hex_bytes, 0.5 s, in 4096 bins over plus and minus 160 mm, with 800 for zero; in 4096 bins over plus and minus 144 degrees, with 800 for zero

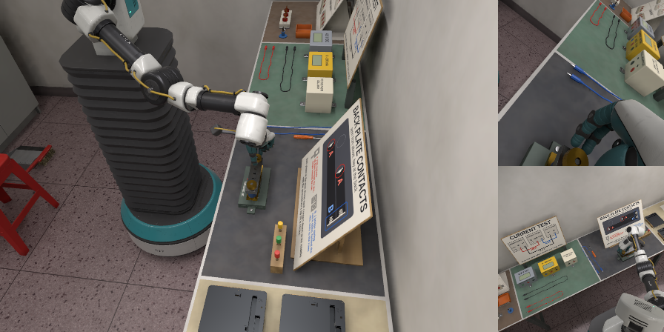R -18 785 818, 0 100 0, 21 0 98, 32, tips 15 23 124, 24 70 125, 6 70 125, -10 40 66, -22 39 60. Base. Camera 877, -4 71 70, 100 5 0

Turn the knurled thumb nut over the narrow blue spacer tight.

7F97F67FE80280695BE7F80C8A57DB7F77C27F78007AC7E88007FF7E780A80E7E6800800800
